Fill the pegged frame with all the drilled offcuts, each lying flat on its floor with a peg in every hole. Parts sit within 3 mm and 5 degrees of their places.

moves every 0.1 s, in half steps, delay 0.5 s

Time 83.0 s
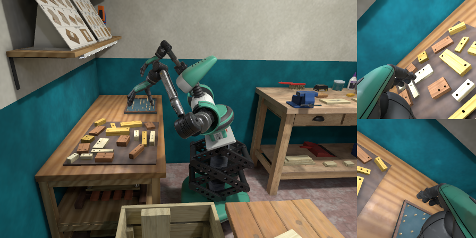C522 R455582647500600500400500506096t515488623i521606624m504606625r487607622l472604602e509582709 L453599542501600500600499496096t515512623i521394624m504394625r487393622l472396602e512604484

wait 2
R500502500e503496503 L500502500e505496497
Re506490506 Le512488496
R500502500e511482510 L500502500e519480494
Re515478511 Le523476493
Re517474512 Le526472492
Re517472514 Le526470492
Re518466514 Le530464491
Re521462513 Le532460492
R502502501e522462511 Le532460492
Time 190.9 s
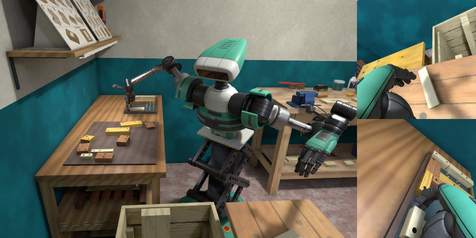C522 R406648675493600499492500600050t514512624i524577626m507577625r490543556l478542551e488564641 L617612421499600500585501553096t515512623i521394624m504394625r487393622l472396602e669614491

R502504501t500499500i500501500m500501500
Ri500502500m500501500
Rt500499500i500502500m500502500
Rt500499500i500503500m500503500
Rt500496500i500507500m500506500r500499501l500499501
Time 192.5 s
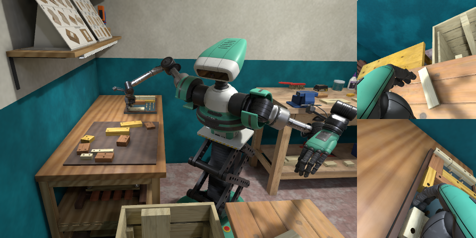C522 R406652675492600499492500600062t515508624i524585626m507585625r490541561l479540556e487565641 L617612421499600500585501553096t515512623i521394624m504394625r487393622l472396602e669614491

R487486367503466499500
R485494360501464498500
R485494360501464498500
R487494361501466498500
R486496363501466498500
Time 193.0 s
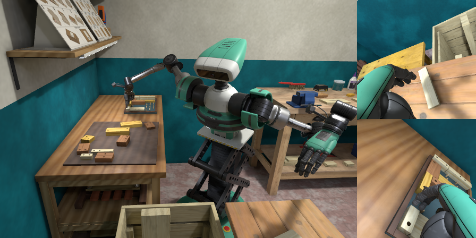C522 R406642667493600499485500599062t515508624i524585626m507585625r490541565l478539559e491560640 L617612421499600500585501553096t515512623i521394624m504394625r487393622l472396602e669614491

R486496363501464498500
R485496360501464498500
R487496361501464498500
R486498363501464498500
R486500363500464500500
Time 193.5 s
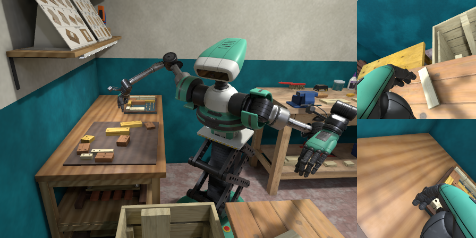C522 R402639633495600500457498590063t515508624i524585626m507586625r490541566l479539560e489557638 L617612421500600500585500553096t515512623i521394624m504394625r487393622l472396602e669614491

R484502362498466499500
R484504362499466497500
R486504363501466498500
R486504363500464500500
R486506363500464500500
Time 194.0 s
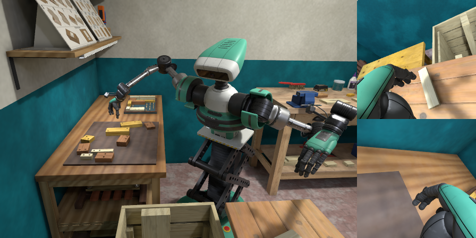C522 R398638598496600500432497573063t515508624i524585626m507586625r490541566l479539560e477563634 L617612421500600500585501553096t515512623i521394624m504394625r487393622l472396602e669614491

R484508362500464500500e445644419
R485508360499466497500e455628401
R485508358498464499500
R487508359500464500500
R487510359500464500500
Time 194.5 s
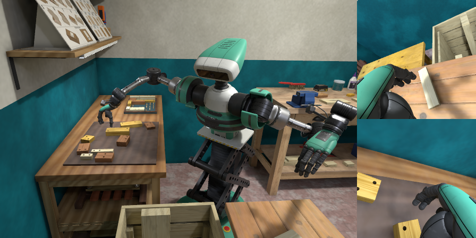C522 R394639564498600500413498549063t515508624i524585626m507586625r490541566l479539560e460582625 L617612421499600500585501553096t515512623i521394624m504394625r487393622l472396602e669614491

R486510363500466500500
R488516370498468499500
R489522398497474501500
R494528435499482502500
R497524472
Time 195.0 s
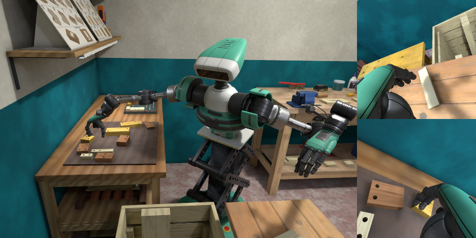C522 R391641530500600500402500521063t515508624i524585626m507586625r490541566l479539560e449611601 L617612421500600500585500553096t515512623i521394624m504394625r487393622l472396602e669614491

R499514491
R498504499497500501500
hold
hold
R499512502
